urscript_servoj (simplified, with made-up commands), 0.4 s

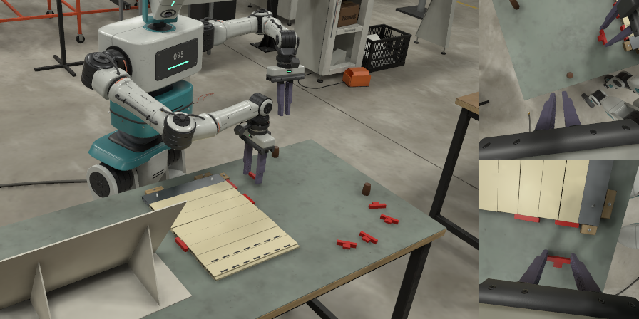R joints 72 1 -83 81 -109 93 8, 429 61 25, 0 0 -100, -94 35 0, 55. L joints 90 83 -82 127 92 -87 15, 373 328 147, 15 -9 -99, -50 -87 0, 16. Torso joints 392. Base. Camera 1228 -1304 1006, -46 73 -50, 82 57 8
right: servoj([1.2602, 0.0230, -1.4510, 1.4086, -1.8975, 1.6235, 0.1418])
right: rq_move(145)
left: servoj([1.5725, 1.4417, -1.4395, 2.2208, 1.6076, -1.5101, 0.2599])
left: rq_move(223)
set_torso([0.392])
set_base([0.000, 0.000, 0.0000])

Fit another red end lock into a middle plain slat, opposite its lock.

right: servoj([1.3417, 0.0128, -1.3547, 1.4396, -1.8307, 1.7443, 0.1635])
right: rq_move(154)
left: servoj([1.5712, 1.4415, -1.4404, 2.2206, 1.6062, -1.5086, 0.2599])
set_base([0.000, 0.000, 0.0001])
